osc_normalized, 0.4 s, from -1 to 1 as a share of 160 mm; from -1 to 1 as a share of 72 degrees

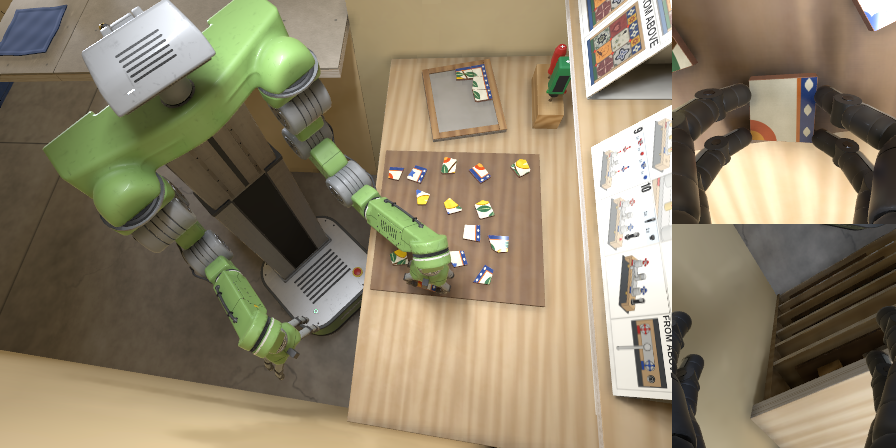R 392 -201 972, 0 0 -100, -19 98 0, 126, tips 18 -74 147, 18 74 147, -18 74 147, -18 -74 147. L 500 184 914, 0 0 -100, 87 49 0, 44, tips 19 29 147, 18 -31 147, -18 -33 147, -18 31 146. Base. Camera 690 -50 2050, -40 13 -91, 66 73 -18

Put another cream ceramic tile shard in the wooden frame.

[-0.003, 0.000, 0.001, 0.000, 0.000, 0.000, -1.00, 0.000, 0.000, 0.000, 0.000, 0.000, 0.000, 0.000, 0.000, 0.000, 0.000, 0.000, 0.000, -0.222, 0.474, 0.122, 0.005, -0.005, 0.037, 0.55, 0.000, -0.018, -0.002, 0.000, 0.024, -0.011, 0.000, 0.023, -0.005, 0.000, -0.026, -0.007, 0.000, 0.000, 0.000]
